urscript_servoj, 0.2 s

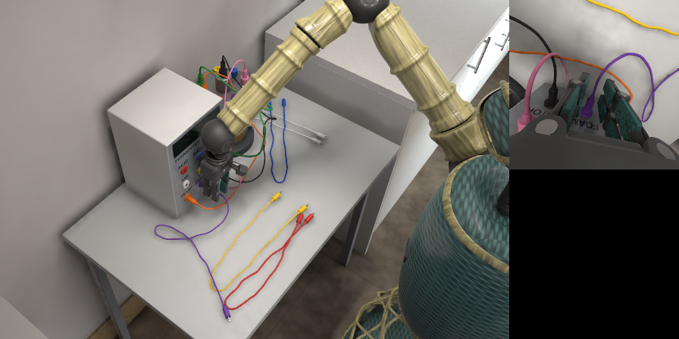R joints 134 17 37 104 -54 -51 72, 737 -66 75, 8 -3 -100, 28 96 0, 26. Torso joints 460. Base. Camera 357 805 1283, 19 -62 -76, -95 -31 2
servoj([2.3396, 0.3007, 0.6402, 1.8237, -0.9482, -0.8939, 1.2583])
rq_move(195)
set_torso([0.460])
set_base([0.000, 0.000, 0.0000])

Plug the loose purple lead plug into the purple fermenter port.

servoj([2.3488, 0.3018, 0.6425, 1.8283, -0.9437, -0.8977, 1.2578])
set_base([0.000, 0.000, -0.0001])
